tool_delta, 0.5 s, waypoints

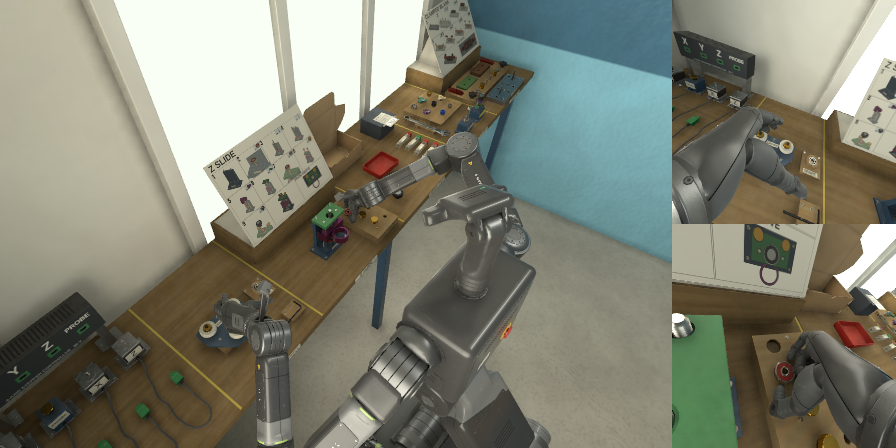R 24 1118 1051, -19 98 -3, -22 -1 98, 29, tips 16 17 107, 16 78 107, 6 44 74, -10 40 66, -22 39 59. L -247 931 577, 4 64 76, 100 0 -5, 96, tips 15 12 123, 21 -106 124, 4 -106 125, -13 -107 122, -28 -104 102. Base. Camera 1145, -1 74 67, 100 2 0

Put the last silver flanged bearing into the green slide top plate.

R499500502500500499489t501506499i501490500m501500499r500500500l500500500 L501500501 B500499499
